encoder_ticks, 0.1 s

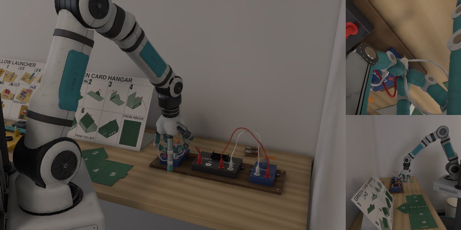R joints -31 14 118 4 37 -107, 475 267 88, 12 12 -98, -72 70 0, 6, tips 0 -10 133, 96 -32 142, 7 9 133, -7 9 132, -100 -32 140. Torso joints 544. Base. Camera 42 -788 617, 36 87 -33, 93 -37 3
1691,2213,3395,2095,2473,826,6,0,-10,133,96,-32,142,7,9,133,-7,9,132,-100,-32,140,544,0,0,2048

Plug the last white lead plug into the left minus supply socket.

1719,2165,3445,2094,2485,874,0,0,3,122,101,-33,140,-1,-2,123,0,-1,123,-100,-32,140,544,0,0,2048
